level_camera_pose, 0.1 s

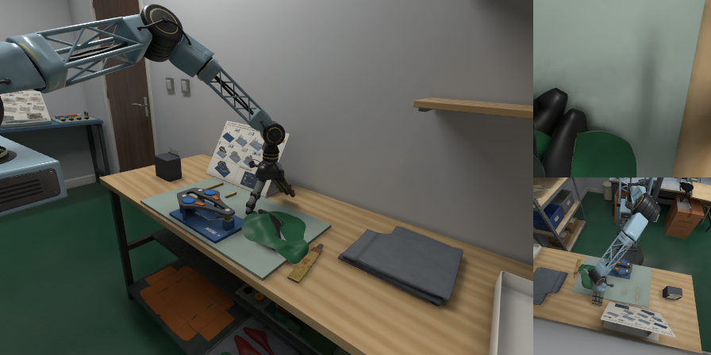R 23 478 970, -2 100 -2, 68 3 73, 152, tips 0 -98 172, 30 124 157, 0 124 158, -30 125 157. Base. Camera 514, 1 36 93, 100 -4 0
R506619493498600498568503573152t500500500i500500500m500500500r500500500 B500500500

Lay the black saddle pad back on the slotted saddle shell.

R505619493499600499567502574152t500505502m500502498r500499501
